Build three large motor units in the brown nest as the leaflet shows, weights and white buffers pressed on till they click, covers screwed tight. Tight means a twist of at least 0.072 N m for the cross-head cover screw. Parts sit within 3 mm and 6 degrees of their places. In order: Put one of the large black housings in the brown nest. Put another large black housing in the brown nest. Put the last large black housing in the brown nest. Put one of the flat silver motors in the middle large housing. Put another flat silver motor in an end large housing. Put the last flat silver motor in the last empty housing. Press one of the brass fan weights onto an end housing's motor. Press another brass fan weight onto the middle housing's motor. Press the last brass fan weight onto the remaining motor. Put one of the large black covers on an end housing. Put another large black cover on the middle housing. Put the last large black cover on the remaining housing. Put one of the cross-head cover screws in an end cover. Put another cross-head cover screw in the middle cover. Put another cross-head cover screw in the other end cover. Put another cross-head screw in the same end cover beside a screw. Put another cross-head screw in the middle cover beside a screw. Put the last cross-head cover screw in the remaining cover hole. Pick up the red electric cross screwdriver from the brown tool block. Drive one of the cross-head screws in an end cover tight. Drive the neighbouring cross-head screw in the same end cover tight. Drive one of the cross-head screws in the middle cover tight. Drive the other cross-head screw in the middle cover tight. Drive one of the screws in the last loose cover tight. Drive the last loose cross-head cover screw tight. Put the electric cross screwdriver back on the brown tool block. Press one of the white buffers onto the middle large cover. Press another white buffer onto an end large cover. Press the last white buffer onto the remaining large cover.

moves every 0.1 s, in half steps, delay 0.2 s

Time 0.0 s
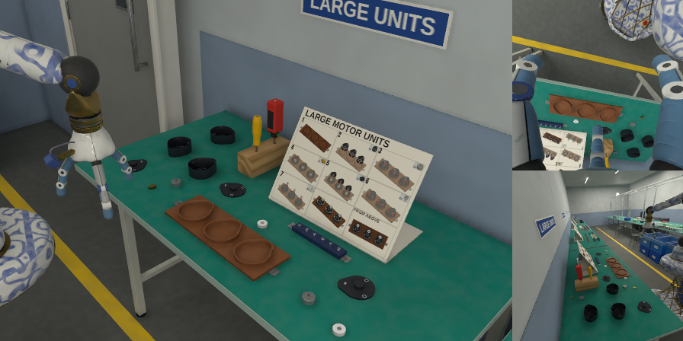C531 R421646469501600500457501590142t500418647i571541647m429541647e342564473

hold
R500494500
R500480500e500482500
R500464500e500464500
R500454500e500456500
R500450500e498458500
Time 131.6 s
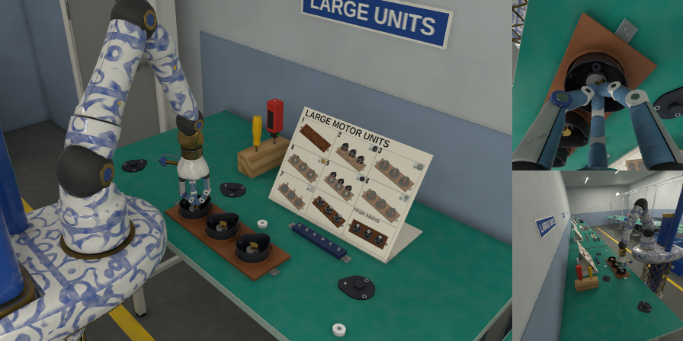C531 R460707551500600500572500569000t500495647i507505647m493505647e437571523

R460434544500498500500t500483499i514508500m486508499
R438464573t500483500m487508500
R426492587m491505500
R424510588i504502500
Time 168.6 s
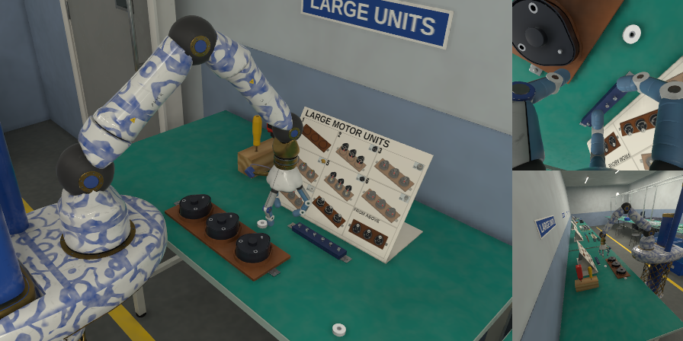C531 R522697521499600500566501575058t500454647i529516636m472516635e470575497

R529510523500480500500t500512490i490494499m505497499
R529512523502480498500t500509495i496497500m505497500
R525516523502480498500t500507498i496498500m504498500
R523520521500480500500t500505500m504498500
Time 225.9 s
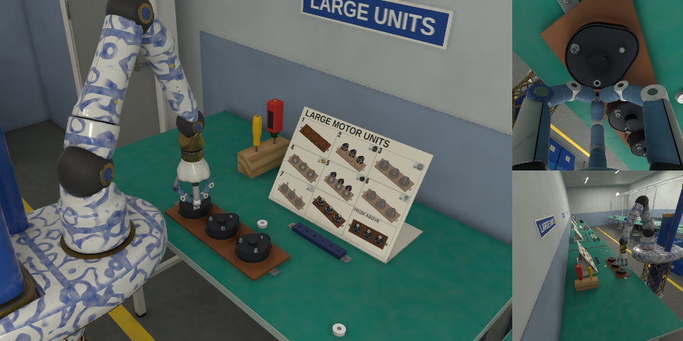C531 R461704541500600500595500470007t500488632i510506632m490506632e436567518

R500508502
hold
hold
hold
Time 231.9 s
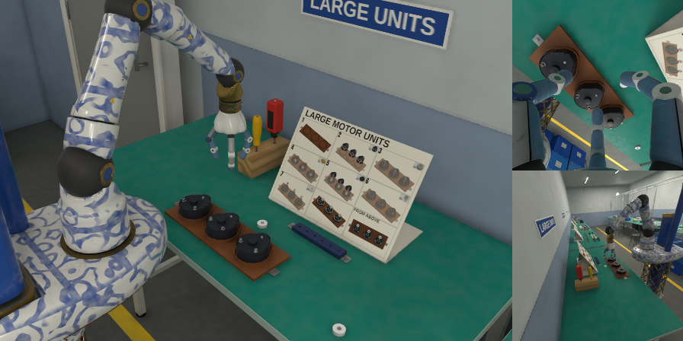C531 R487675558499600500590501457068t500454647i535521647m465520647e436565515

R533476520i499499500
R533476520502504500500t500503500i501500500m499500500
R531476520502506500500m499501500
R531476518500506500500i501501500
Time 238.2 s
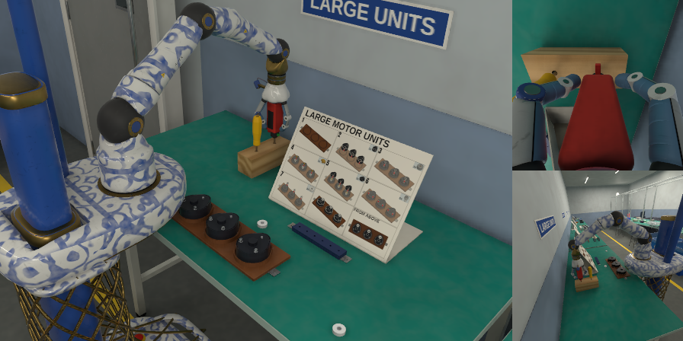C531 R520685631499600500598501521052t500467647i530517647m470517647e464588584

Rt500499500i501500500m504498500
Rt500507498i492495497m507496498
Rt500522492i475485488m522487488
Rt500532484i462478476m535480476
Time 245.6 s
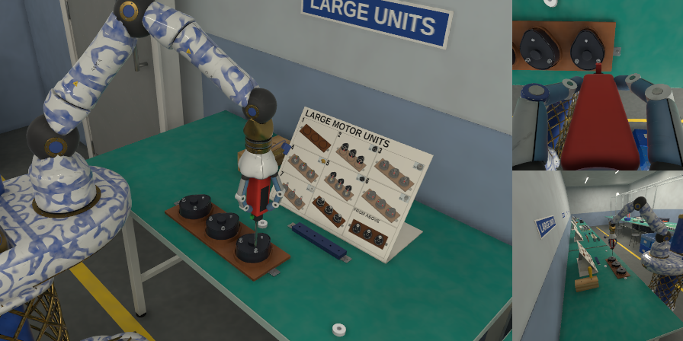C531 R503672495499600500522501403040t500472646i526516646m478513645e439569523

R500508500
R500510500
R500510500
R500508500
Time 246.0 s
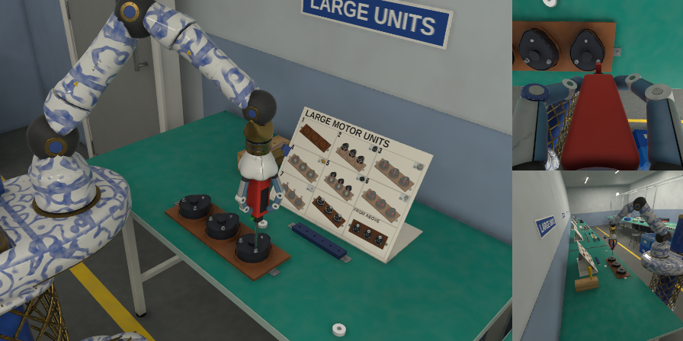C531 R504673495499600500522501403040t500472646i526516646m478513645e439569523

R500510500500502500500
R500510500
hold
hold
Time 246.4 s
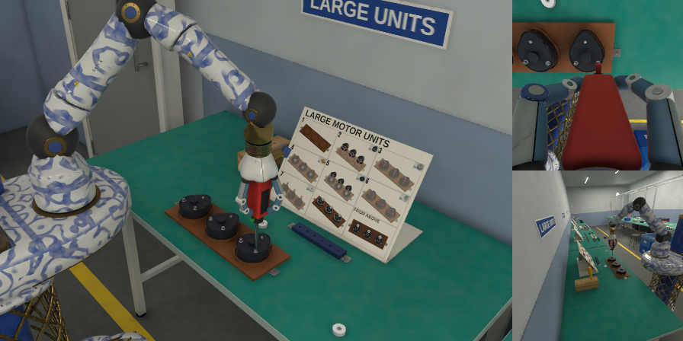C531 R504674495500600501521501402039t500472645i526516646m478513645e440569523

hold
hold
hold
hold
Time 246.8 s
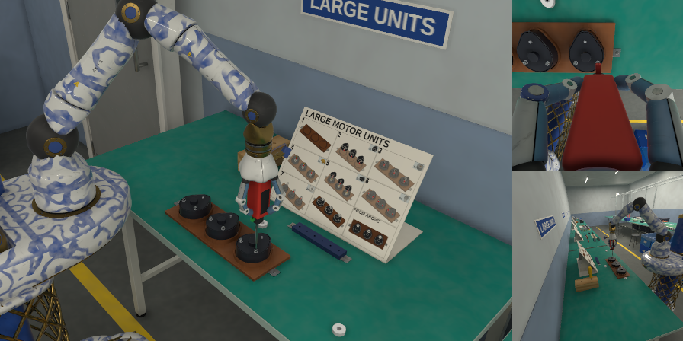C531 R504674495500600501521501402039t500472645i526516646m479513645e440569523

hold
hold
R498510502500502500500
hold
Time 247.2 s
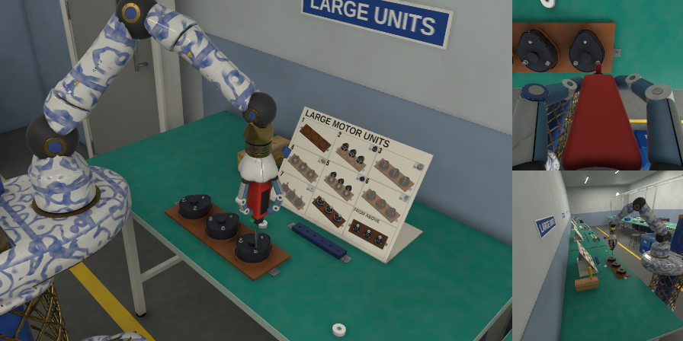C531 R504674495500600501521501402039t500472645i526516646m478513645e440570523

hold
R500508500
Ri461474471m534480477
R500510500
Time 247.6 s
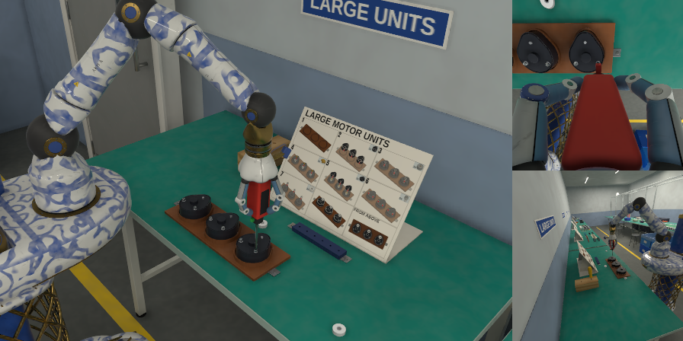C531 R504674495500600501521500402039t500472645i526516646m479513645e440569523

hold
hold
hold
R498508500500502500500
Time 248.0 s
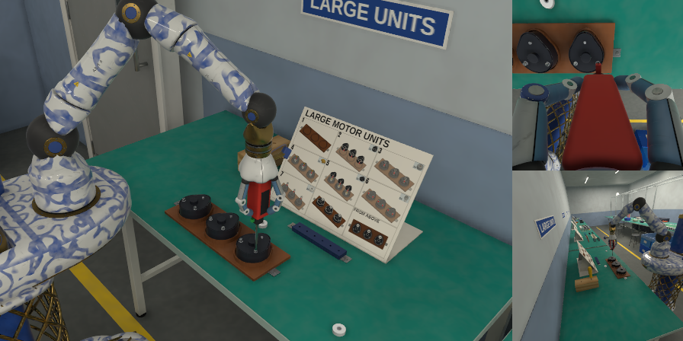C531 R504674495500600501521501402039t500473645i526516646m479514645e440570523

hold
R500510500
hold
hold
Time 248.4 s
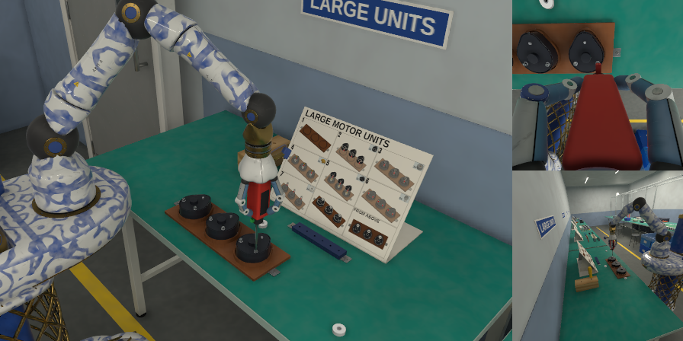C531 R504675495500600501520501402039t500473645i526516646m479514645e440570523

hold
hold
hold
hold
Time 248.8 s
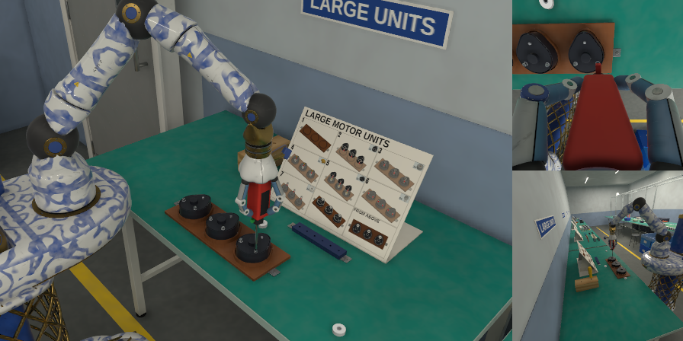C531 R504675495500600501520501402039t500473645i526516646m479514645e440570523

hold
hold
R498508502500502502500
hold
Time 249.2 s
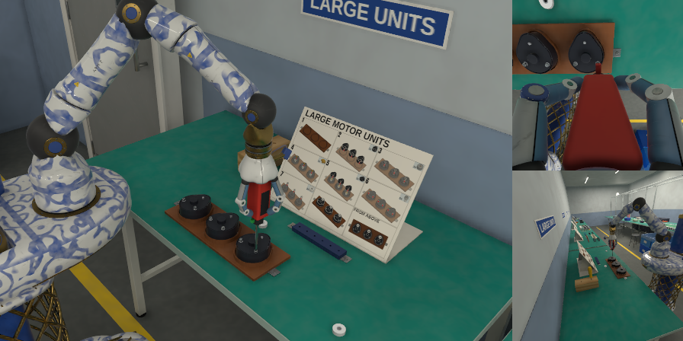C531 R504675495500600501520501402039t500473645i526516646m479514645e440570523

hold
R500506500
hold
R500506500
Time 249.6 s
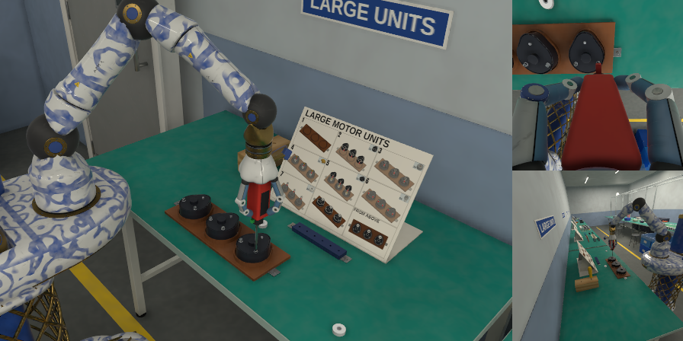C531 R504675495500600501519501402039t500473645i527516646m479514645e440570523

R498508502500502500500
hold
hold
R502498500500500500500i459476470m531478478
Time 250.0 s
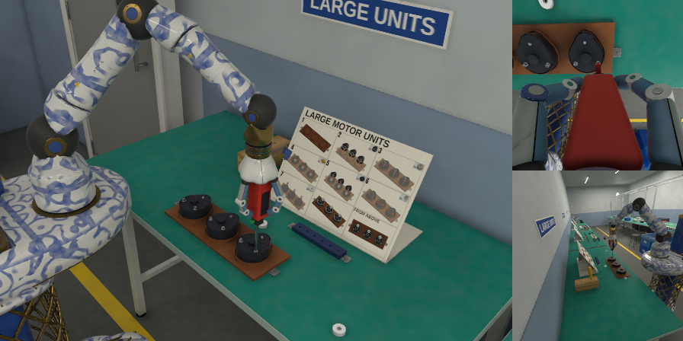C531 R504675495500600501519501402040t500473645i527515646m480515645e440570523

Rt501531484m529476479
hold
hold
Rt501531484i456478470m528474479
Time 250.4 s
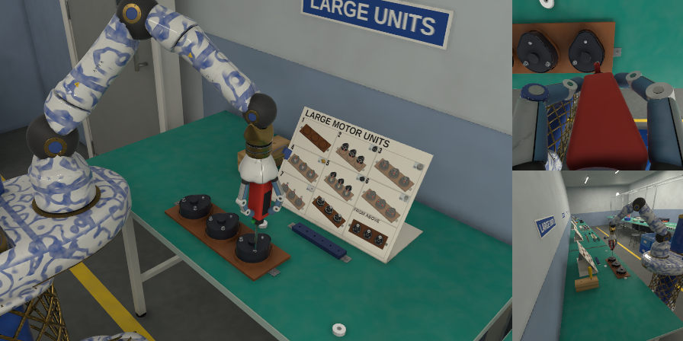C531 R504675495499600501520501402040t500473645i529514646m482516645e440570523

hold
hold
Rt501531484i456479469m527474479
hold
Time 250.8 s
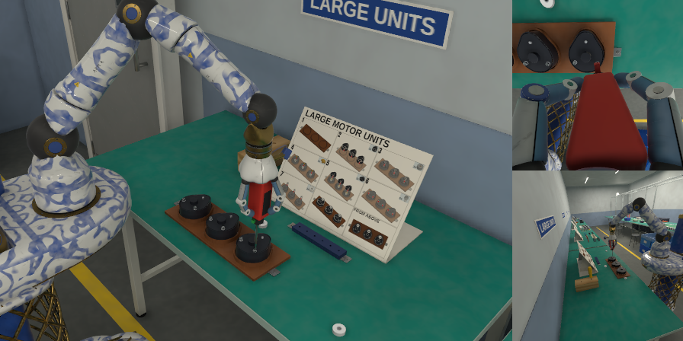C531 R504675495499600501520501402040t500473645i529514646m482516645e440570523

Rt501531484i454482470m524471480
hold
Rt501531484i453482469m523470480
hold
Rt501531484i452482468
Rt501531484i452482467m523469480
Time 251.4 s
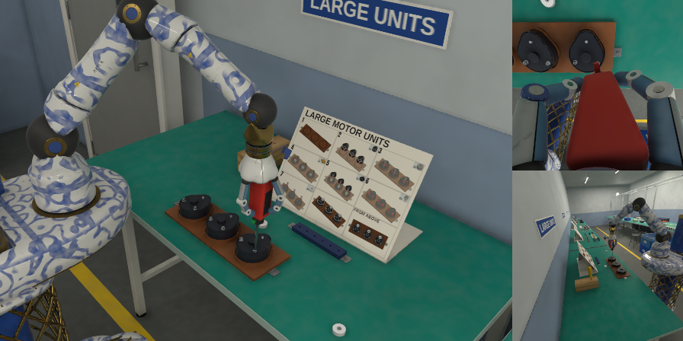C531 R504675495499600501521501402040t500473645i531513646m483517645e440570523

R500500502500498498500t501531484
R500498502500480498500t501531484i452483467
R500498502500468498500t502531484m523469479
R500498502500464498500t502531483m526471478
R498498500500462498500t502531483i457480469m529473477
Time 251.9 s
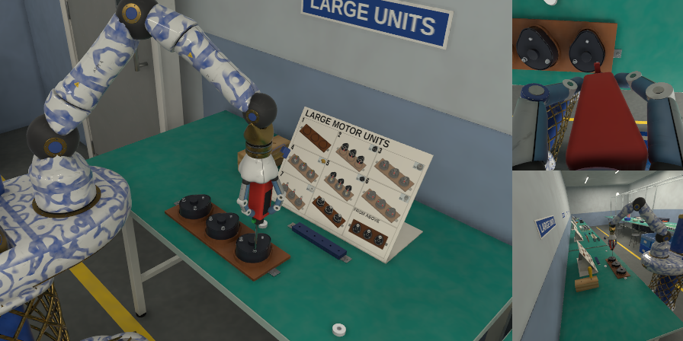C531 R504675495499600501529501404039t500473645i528515646m481515645e440569522

R498498500500460498500t501532483i460478470m532476477
R498496500500462498500t501532483i464476471m535479477
R500496500502462498500t501532483i467474472m538482477
R500496500502468498500t501532482i470472472m540485476
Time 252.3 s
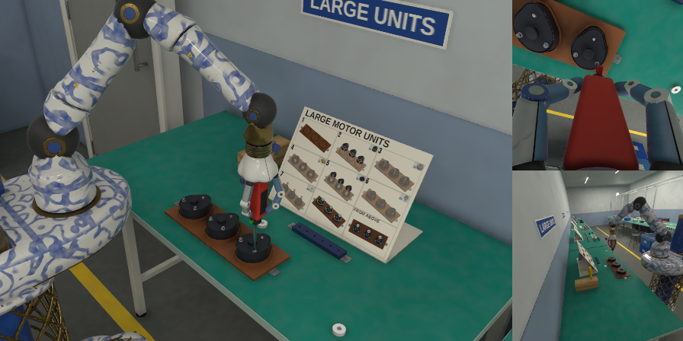C531 R503675496499600500556501417040t500473645i517521645m472508646e439568520

R500496500500484498500t501532483i471471473m542486476
Rt501532483i472470473m542487476
Ri472469473m542488476
R500500500502500500500i472468473m542488476
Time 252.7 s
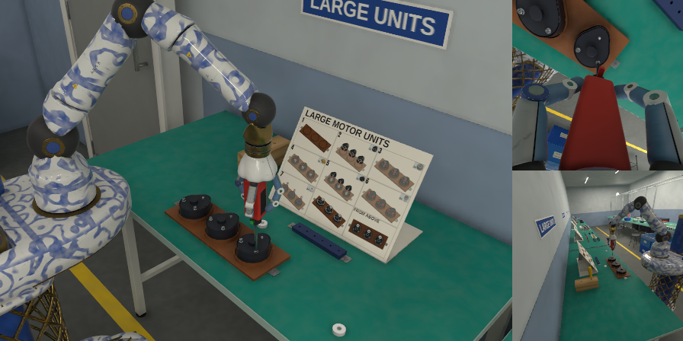C531 R503674495500600501573501431040t500473645i515522644m470506646e439568518

hold
Ri472467472m542488475
R500498500i472467472m542488475
R500498500500502500500
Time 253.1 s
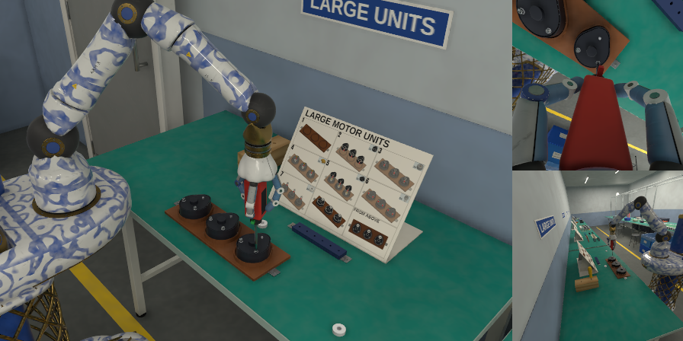C531 R503674495500600501573501432039t500473645i517521644m472508646e439568518

Rt500533482i470467471m540487476
R500496500
R498488500i466469471m535484477
R498476500498502498500t500532483i463471471m532482479
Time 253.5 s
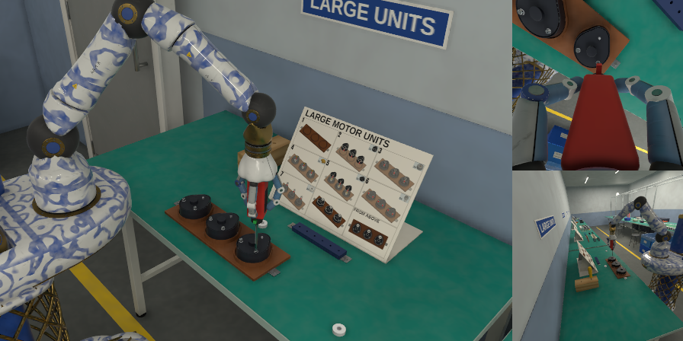C531 R503674495500600501573501431039t500472645i523518645m477512645e439568518

R492470506498516498500
R477472519500542500500i461473471m529480479
R464482530500560500500
R456492536500564500500
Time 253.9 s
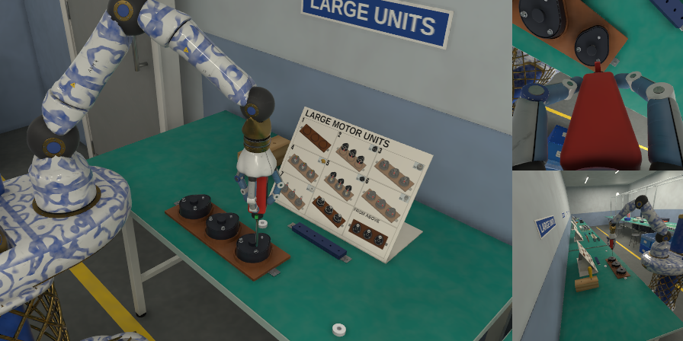C531 R503671496501600500569500428039t500472645i528514645m482515645e436566518

R458500532500556500500
R471504521500542502500
R485504511500526502500
Ri460474471m529480479
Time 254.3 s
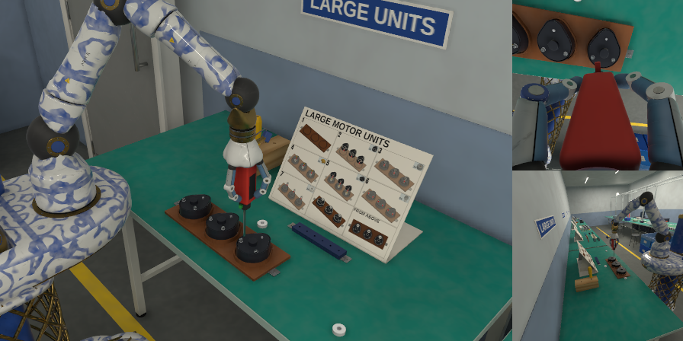C531 R494669503501600500532500405039t500472645i528514645m482514645e428562523

R498500502500502500500
R500498500
Rt501533482
Rt501533482i460474470m528479480
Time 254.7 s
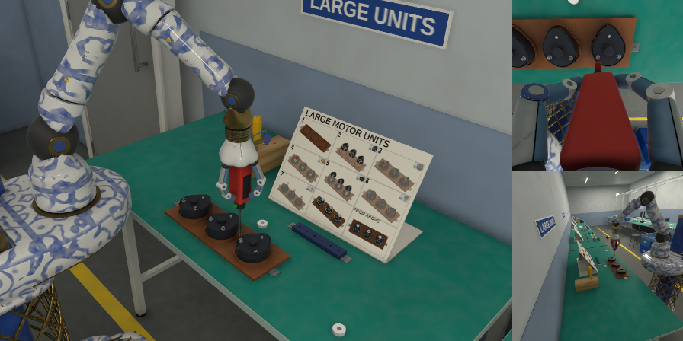C531 R492670504500600500520500402039t500472645i528515645m481514645e428562524

R500498500
R504506506
R506514510502500498500
R506512508
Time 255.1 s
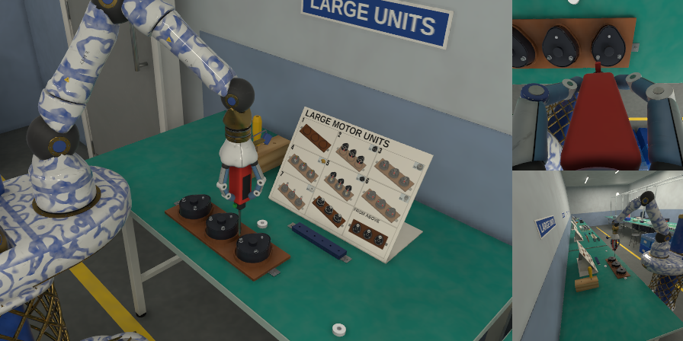C531 R493670504500600500520500402039t500472645i527515645m481514645e428562524

hold
hold
hold
R500500500
R500504500
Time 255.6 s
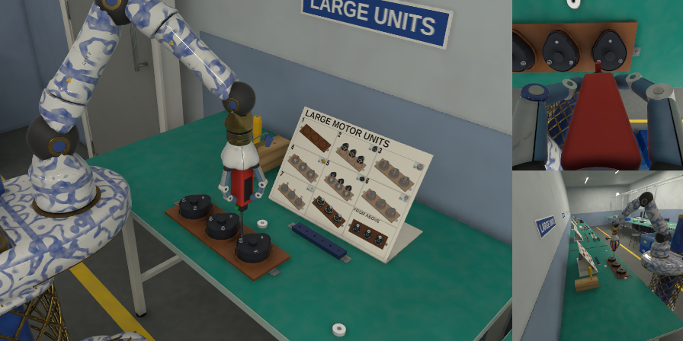C531 R494672506501600501520501402039t500472645i527515645m481514645e429563525

R500508500t501533482i459474470m528479480
R500508500
R498510500
R500510500500502500500
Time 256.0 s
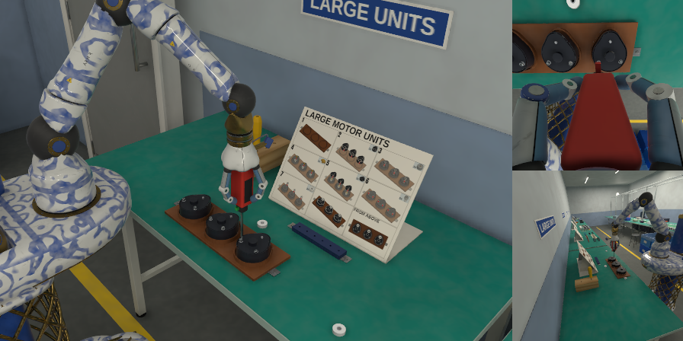C531 R494673506501600501520501402039t500472645i527516645m480513645e430563525

hold
hold
hold
hold
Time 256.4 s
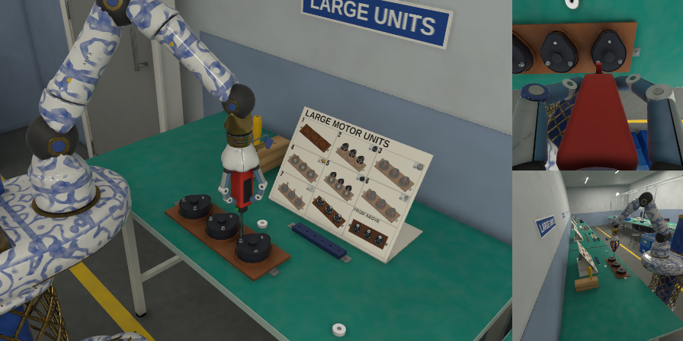C531 R494674506502600501519500402039t500472645i526516645m479513645e430563525

hold
hold
R498508500500502500500
R498508500
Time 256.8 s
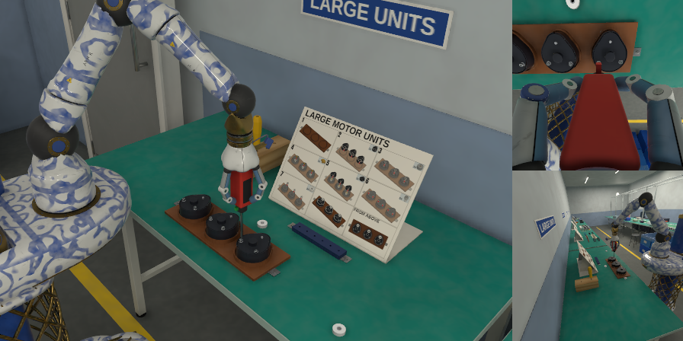C531 R494674506501600501519501402039t500472645i525516645m479512645e430563525

hold
Rt501533482i462472470m530482481
R502510500
hold
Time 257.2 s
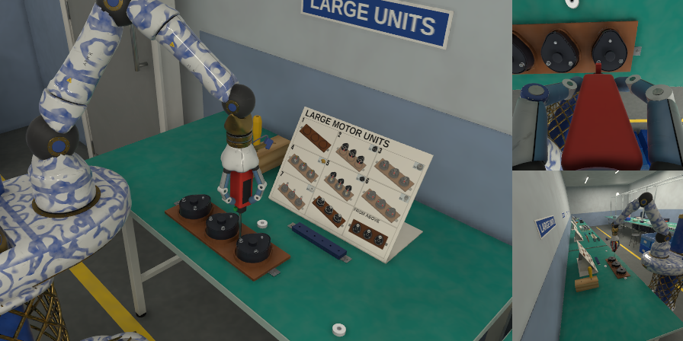C531 R493674506501600501519500402039t500472645i525517645m478512645e430563525

Ri464472472
R498508502500502500500
Rt501533482i463471471
hold
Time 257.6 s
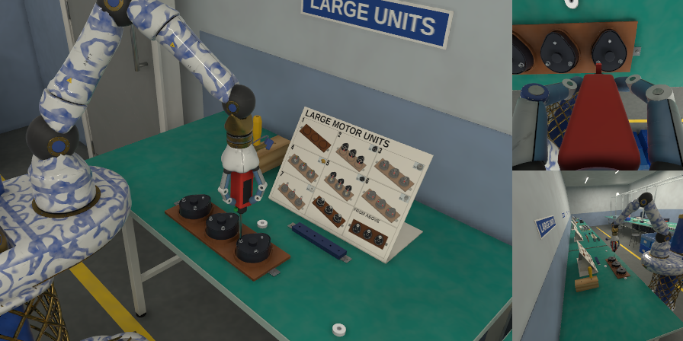C531 R494674506501600501519500402039t500472645i525517645m478512645e430563525

hold
R500510500t501533482i464472473m530483481
hold
hold
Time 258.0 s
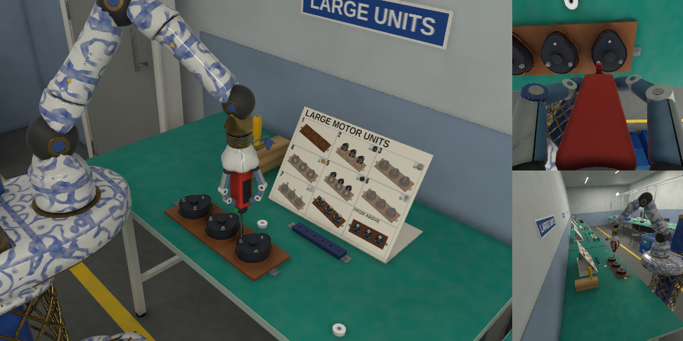C531 R494674506502600501518500402039t500472645i525516645m479512645e430563525

R500508500t501533482i463471471
hold
R500508498500502500500t501533482i464471472
R498510500
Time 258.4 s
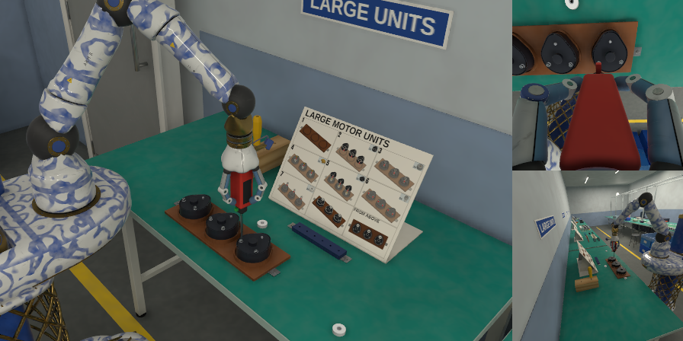C531 R494674506502600501518501402039t500472645i526516645m479513645e430563525

hold
R500508502
hold
hold
